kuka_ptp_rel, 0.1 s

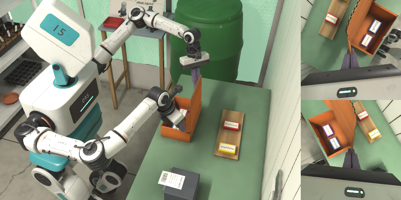R joints 98 8 -78 76 -92 80 12, 542 90 119, 26 34 -90, 84 -55 3, 2. L joints -38 128 38 84 -53 73 -34, 527 358 122, 20 -18 -96, -76 -65 -3, 2. Torso joints 283. Base. Camera 805 -770 1105, -31 67 -68, 92 39 -4

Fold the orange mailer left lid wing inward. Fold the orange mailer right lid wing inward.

R: PTP_REL {A1 0.59, A2 -0.38, A3 -0.91, A4 1.84, A5 -1.83, A6 -0.04, A7 6.25}
R: GRIP(0.0)
L: PTP_REL {A1 1.82, A2 -0.30, A3 -1.35, A4 2.67, A5 -1.26, A6 -1.73, A7 5.57}
L: GRIP(0.0)
